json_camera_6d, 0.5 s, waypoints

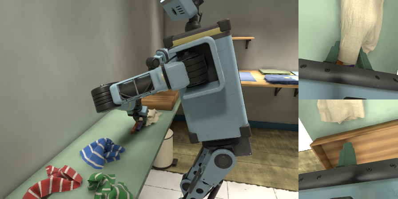R 28 -44 1459, 3 94 33, -96 -7 27, 0. L -48 130 1255, 17 67 73, 96 7 -28, 39. Base. Camera 548, -3 -95 -32
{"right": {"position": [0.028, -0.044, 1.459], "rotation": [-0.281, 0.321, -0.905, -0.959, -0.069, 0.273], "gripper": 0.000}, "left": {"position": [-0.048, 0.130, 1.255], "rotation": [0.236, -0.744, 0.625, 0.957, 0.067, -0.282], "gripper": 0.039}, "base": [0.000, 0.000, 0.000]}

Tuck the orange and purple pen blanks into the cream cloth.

{"right": {"position": [0.028, -0.044, 1.459], "rotation": [-0.281, 0.321, -0.904, -0.959, -0.068, 0.273], "gripper": 0.000}, "left": {"position": [-0.049, 0.131, 1.253], "rotation": [0.235, -0.743, 0.626, 0.957, 0.065, -0.282], "gripper": 0.030}, "base": [0.000, 0.000, 0.000]}
